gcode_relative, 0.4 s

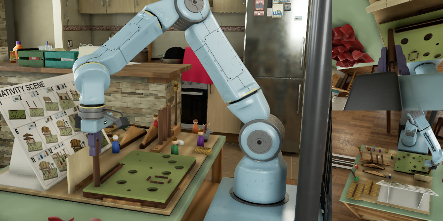R 462 227 134, 0 0 -100, 0 -100 0, 16. Base. Camera 4 1089 446, 29 -93 -21, -96 -30 0

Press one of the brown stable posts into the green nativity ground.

G91 G1 X-0.5 Y-0.3 Z3.5 A0.0 B0.0 C0.0 S0.2
